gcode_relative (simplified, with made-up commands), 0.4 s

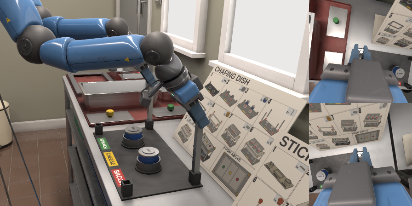R 608 -544 190, 57 0 -82, 0 -100 0, 15. L 612 -163 190, 57 -1 -82, -1 -100 0, 15. Base. Camera 222 -1216 490, 34 88 -32, 94 -34 4

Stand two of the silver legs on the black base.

T1 G91 G1 X-0.3 Y-0.4 Z-21.4 A0.0 B0.0 C0.0 S7.0
T2 G91 G1 X-0.5 Y-0.1 Z-20.8 A0.0 B0.0 C0.0 S7.5
